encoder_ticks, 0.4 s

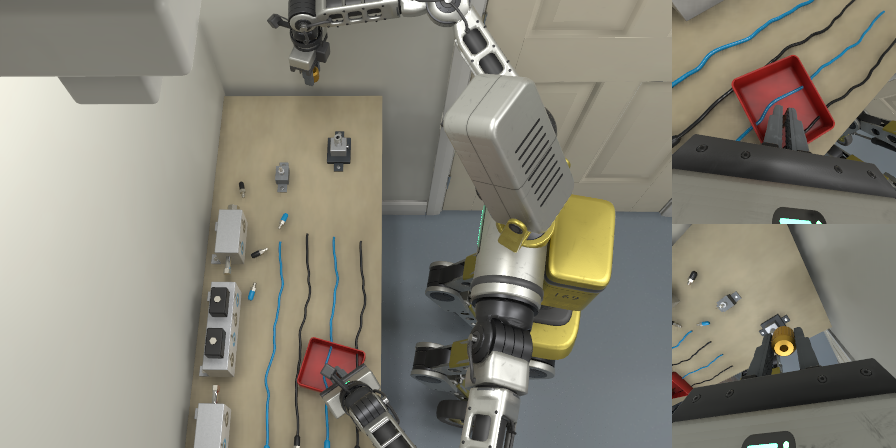R joints -54 140 44 67 -57 83 -159, 531 -354 236, -1 0 -100, -13 -99 0, 29. L joints 23 94 -57 131 -109 25 -1, 348 273 51, 44 -42 -79, -69 -73 1, 6. Torso joints 392. Base. Camera 210 546 1559, 13 -38 -92, -98 -21 -5
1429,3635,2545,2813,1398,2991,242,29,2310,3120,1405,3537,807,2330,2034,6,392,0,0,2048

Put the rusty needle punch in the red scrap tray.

1430,3636,2545,2813,1398,2992,242,1,2309,3118,1405,3533,807,2329,2030,46,392,0,0,2048
